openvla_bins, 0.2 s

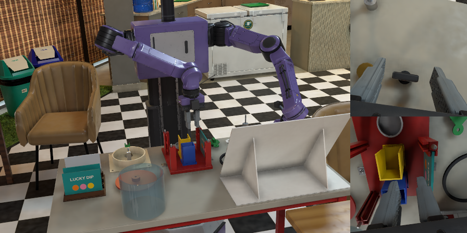R 70 32 1615, 6 93 36, 95 -16 27, 26. L 432 90 1675, -7 52 85, 98 -12 16, 67. Base. Camera 770, -5 -93 -36

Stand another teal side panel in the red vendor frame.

95 129 111 126 103 118 70 128 128 128 128 128 128 181 128 128 128
